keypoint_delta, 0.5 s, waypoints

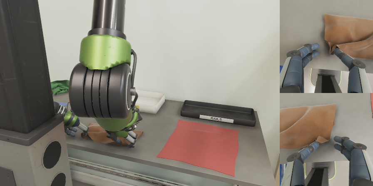R -66 537 813, 18 85 50, 95 -2 -31, 39, tips 0 -29 146, 12 28 146, -12 27 147. L -270 538 887, 18 84 50, 95 -3 -30, 38, tips 0 28 146, 12 -27 147, -12 -27 147. Base. Camera 566, 0 37 93, 100 0 0

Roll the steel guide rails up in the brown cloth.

R523474497476516478503516470t500493500i500508500m500509500 L480474509500516471480515477t500506500i500494500m500494500 B500500500
